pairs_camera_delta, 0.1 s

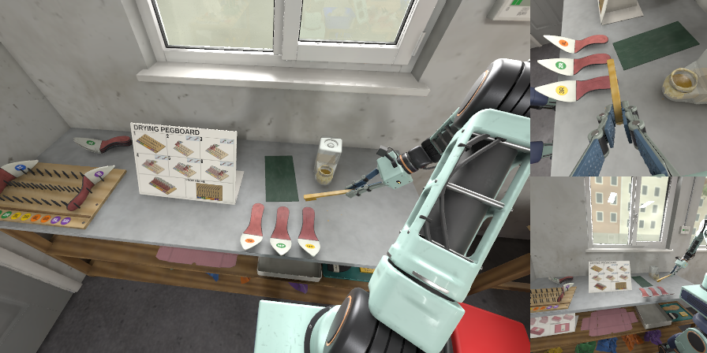R 310 51 774, -60 47 65, 8 -77 63, 13. Base. Head 6 49. Camera 757, 0 -66 -75

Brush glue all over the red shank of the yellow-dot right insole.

position x=+3 y=+44 z=+7 rotation rx=+0.0 ry=-6.5 rz=+6.3 grip=-4 | base forward=+0 left=+0 turn_left=+0.0 | head pan=-0.2 tilt=-0.1
